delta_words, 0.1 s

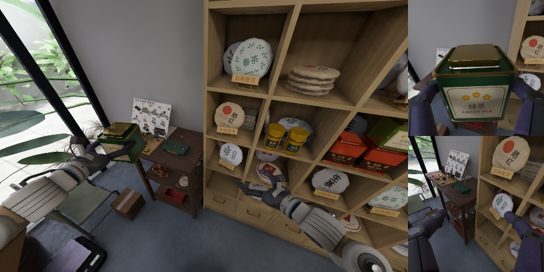R 183 450 317, -41 35 84, 90 0 43, 97, tips 0 -57 146, 0 56 147. L -307 318 370, 13 19 97, 99 0 -13, 96, tips 0 57 147, 0 -56 147. Base. Head 0 38. Camera 1636, 0 62 79, 100 0 0

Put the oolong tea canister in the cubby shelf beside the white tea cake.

R right 2 tipaway 0t500500500i500500500 L right 3 up 1 tipaway 0 close 15t500468498i500545493 B501469497
